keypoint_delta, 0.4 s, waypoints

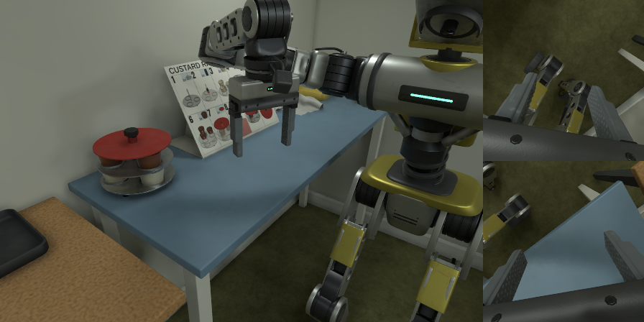R 38 242 531, 0 100 0, -89 0 -45, 90. L 386 282 324, 0 100 1, -98 0 19, 60. Base. Camera 463, 0 46 89, 100 0 0

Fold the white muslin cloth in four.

R502499502499500499499499499 L502499502499500499499500499 B414500500
